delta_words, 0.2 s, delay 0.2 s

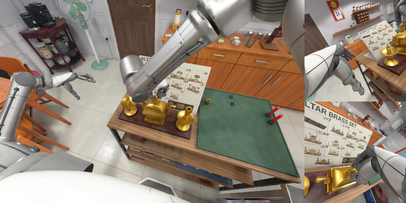R 22 437 386, 0 100 0, 84 0 54, 19, tips 15 31 134, 25 68 135, 7 65 135, -11 47 60. L -371 475 474, 44 89 13, -55 38 -75, 104, tips 9 10 133, 25 -112 135, 6 -113 135, -11 -113 131. Base. Camera 652, 0 78 63, 100 0 0

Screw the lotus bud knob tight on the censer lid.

R right 1 down 1 cw 1 open 2t500499500i500501500m500502500r500500500 L away 1
